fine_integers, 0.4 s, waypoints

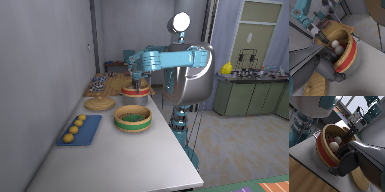R 370 -282 915, 0 0 -100, -1 100 0, 40, tips 15 19 124, 21 74 125, 4 74 125. L 366 -48 916, 0 0 -100, 0 100 0, 57, tips 15 -11 124, 21 -83 125, 4 -83 125. Base. Camera 512 987 1274, -18 -92 -36, -98 18 3
36962,-28155,91550,-163,31397,-3,3979,1524,1931,12418,2120,7424,12501,395,7394,12486,36611,-4813,91645,19,31407,-30,5652,1490,-1138,12450,2139,-8256,12530,424,-8324,12516,0,0,0

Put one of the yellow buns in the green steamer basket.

36980,-28252,93789,-96,31402,-3,4016,1538,1942,12406,2116,7436,12498,378,7418,12493,36602,-4823,93881,22,31407,-30,5760,1503,-1079,12445,2125,-8281,12550,423,-8309,12533,0,-1,0
